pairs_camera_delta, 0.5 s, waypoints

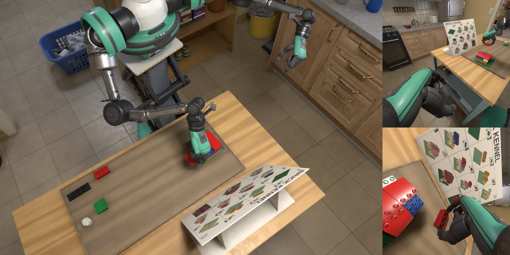R 10 114 1098, -41 60 68, 62 74 -27, 28, tips 15 17 124, 15 75 125, 6 45 62, -10 43 56, -22 42 51. L 407 -283 1254, -53 53 66, -21 -84 50, 38, tips 15 -10 124, 15 -84 125, 6 -43 74, -10 -40 66, -21 -39 59. Base. Camera 2014, -4 -50 -86

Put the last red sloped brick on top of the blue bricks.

R: position x=+56 y=-23 z=+51 rotation rx=+0.7 ry=+0.1 rz=+1.0 grip=-15 thumb thumb_x=+1 thumb_y=+12 thumb_z=-2 index index_x=+1 index_y=-13 index_z=-2 middle middle_x=+0 middle_y=-1 middle_z=+1 ring ring_x=+0 ring_y=+0 ring_z=+1 little little_x=+0 little_y=+0 little_z=+0 | L: position x=+0 y=+0 z=+0 grip=+1 thumb thumb_x=+0 thumb_y=+0 thumb_z=+0 index index_x=+0 index_y=+0 index_z=+0 middle middle_x=+0 middle_y=+0 middle_z=+0 ring ring_x=+0 ring_y=+0 ring_z=-1 little little_x=+0 little_y=+0 little_z=+0 | base forward=+0 left=+0 turn_left=+0.0
